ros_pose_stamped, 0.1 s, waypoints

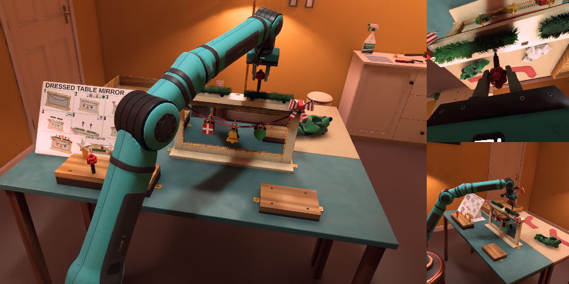R 859 -343 365, 38 1 -93, -4 100 0, 34. Base. Camera -316 -377 739, 85 14 -50, 19 -98 5
pose: {position: {x: 0.8594, y: -0.3431, z: 0.3646}, orientation: {x: -0.018, y: 0.981, z: 0.002, w: 0.193}}
gripper: {position: 0.0338}
base: {forward: 0.0000, left: 0.0000, turn_left: 0.000}

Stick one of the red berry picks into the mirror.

pose: {position: {x: 0.8597, y: -0.3433, z: 0.3528}, orientation: {x: -0.017, y: 0.980, z: 0.004, w: 0.196}}
gripper: {position: 0.0246}
base: {forward: 0.0004, left: -0.0001, turn_left: 0.000}
